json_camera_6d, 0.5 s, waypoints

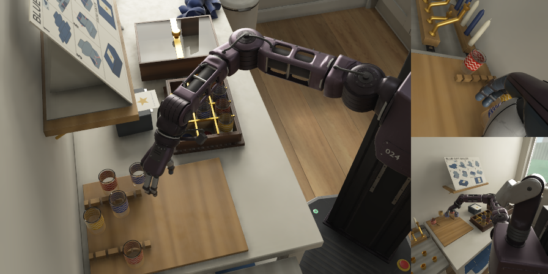R -112 114 1159, 0 62 79, -57 65 -51, 62, tips 13 2 104, 20 77 105, 6 77 106, -8 34 56, -18 33 50. Base. Camera 1102, 0 -61 -79
{"arm": {"position": [-0.112, 0.114, 1.159], "rotation": [0.823, 0.444, -0.354, -0.568, 0.648, -0.507], "gripper": 0.062, "thumb": [0.013, 0.002, 0.104], "index": [0.020, 0.077, 0.105], "middle": [0.006, 0.077, 0.106], "ring": [-0.008, 0.034, 0.056], "little": [-0.018, 0.033, 0.050]}, "base": [0.000, 0.000, 0.000]}

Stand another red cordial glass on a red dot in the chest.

{"arm": {"position": [-0.169, 0.240, 1.065], "rotation": [0.823, 0.448, -0.350, -0.569, 0.644, -0.511], "gripper": 0.063, "thumb": [0.013, 0.002, 0.104], "index": [0.020, 0.077, 0.105], "middle": [0.006, 0.078, 0.105], "ring": [-0.008, 0.034, 0.056], "little": [-0.017, 0.033, 0.049]}, "base": [0.000, 0.000, 0.000]}
